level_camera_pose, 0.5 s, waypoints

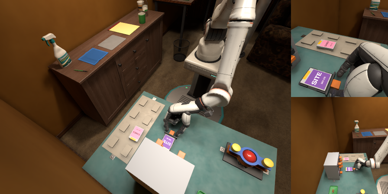R 95 695 323, -26 86 -44, -86 0 52, 21, tips 21 37 176, 22 96 178, 8 62 106, -14 57 94, -30 56 85. Base. Camera 719, -5 78 62, 100 7 0
R524674331474586456414500552021t500500500i500500500m500500500r500500500l500500500 B500500500

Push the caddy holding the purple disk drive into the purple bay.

R524676330474586456414500552017t500503501i501495500l501500500
